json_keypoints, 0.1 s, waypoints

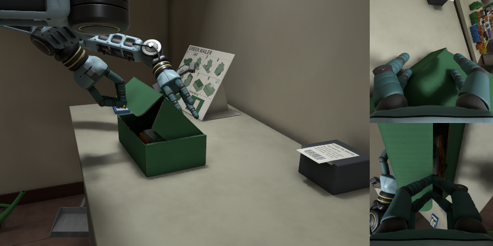R 438 -27 160, 67 -1 -74, -74 1 -67, 0, tips 19 -4 130, 19 7 131, -19 6 132, -19 -6 130. L 614 -71 115, 15 -77 -62, -49 -61 63, 83, tips 19 49 131, 19 -50 131, -19 -50 131, -19 50 131. Base. Camera 213 -859 391, 42 84 -33, 90 -45 1
{"right": {"points": [357.3, -25.5, 248.9, 445.0, -26.9, 166.4, 430.1, -26.7, 153.0], "thumb": [18.5, -3.8, 130.4], "index": [18.6, 7.0, 130.8], "middle": [-18.6, 5.5, 131.7], "ring": [-18.6, -5.8, 130.5]}, "left": {"points": [596.3, 21.5, 190.2, 588.9, -101.7, 147.6, 639.2, -39.5, 83.0], "thumb": [18.6, 49.4, 131.0], "index": [18.6, -49.6, 131.4], "middle": [-18.6, -49.9, 131.1], "ring": [-18.6, 50.0, 130.9]}, "base": [0.0, 0.0, 0.000]}

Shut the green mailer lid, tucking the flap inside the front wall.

{"right": {"points": [377.4, -27.3, 226.1, 466.5, -28.1, 145.1, 451.8, -27.8, 131.4], "thumb": [18.5, 2.2, 127.4], "index": [18.6, -5.0, 125.8], "middle": [-18.6, -7.5, 124.7], "ring": [-18.6, 5.2, 125.5]}, "left": {"points": [595.5, 20.6, 189.9, 589.0, -102.5, 147.0, 638.6, -39.6, 82.4], "thumb": [18.6, 49.4, 130.7], "index": [18.6, -50.1, 131.0], "middle": [-18.6, -47.9, 131.5], "ring": [-18.6, 49.6, 130.9]}, "base": [0.3, -0.2, 0.000]}
